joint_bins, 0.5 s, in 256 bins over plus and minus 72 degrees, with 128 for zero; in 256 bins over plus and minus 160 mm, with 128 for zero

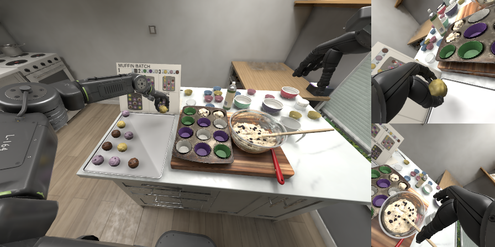R joints 157 59 -126 108 101 -76 43, 477 -277 1292, 0 0 -100, 100 0 0, 81, tips 13 -10 103, 18 89 104, 3 90 105, -11 90 102, -24 88 86. L joints 101 38 -113 72 110 -41 -11, 659 191 1029, 0 1 -100, -79 61 1, 37, tips 12 -14 104, 20 -64 105, 5 -64 105, -8 -36 48, -18 -35 44. Torso joints 766. Base. Camera 136 8 1440, 71 8 -70, 11 -99 0

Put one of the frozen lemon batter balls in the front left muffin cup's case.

128 128 128 128 128 128 128 255 128 128 128 128 128 128 128 128 128 128 128 128 128 128 128 121 96 130 99 130 127 134 72 128 128 128 128 128 128 128 128 128 128 128 128 128 128 128 128 128 128 128
